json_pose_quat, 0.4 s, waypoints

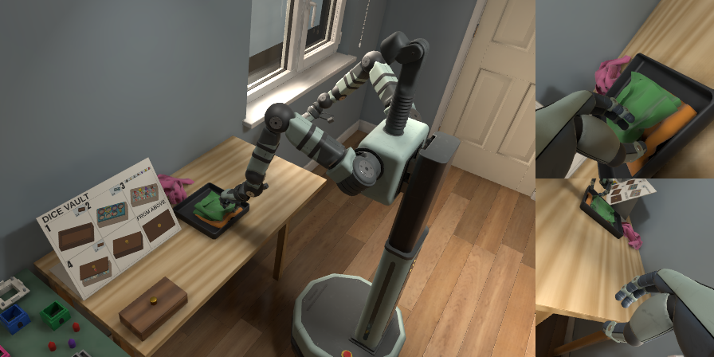R 520 -229 123, 6 14 -99, 51 85 15, 29, tips 12 18 104, 20 60 105, 5 60 105, -8 34 56. L 494 298 71, 7 0 -100, -100 0 -7, 26, tips 13 -20 104, 20 -59 105, 5 -59 105, -8 -34 55. Base. Camera -263 1276 1194, 41 -67 -62, -82 -57 8
{"right": {"position": [0.520, -0.229, 0.123], "rotation": [0.010, 0.267, 0.960, 0.077], "gripper": 0.029, "thumb": [0.012, 0.018, 0.104], "index": [0.020, 0.060, 0.105], "middle": [0.005, 0.060, 0.105], "ring": [-0.008, 0.034, 0.056]}, "left": {"position": [0.494, 0.298, 0.071], "rotation": [0.028, -0.706, 0.707, -0.025], "gripper": 0.026, "thumb": [0.013, -0.020, 0.104], "index": [0.020, -0.059, 0.105], "middle": [0.005, -0.059, 0.105], "ring": [-0.008, -0.034, 0.055]}, "base": [0.000, 0.000, 0.000]}

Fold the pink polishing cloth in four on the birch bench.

{"right": {"gripper": 0.030, "thumb": [0.012, 0.017, 0.105], "ring": [-0.008, 0.034, 0.055]}, "left": {"position": [0.513, 0.281, 0.139], "rotation": [0.073, -0.686, 0.720, -0.073], "gripper": 0.027}}
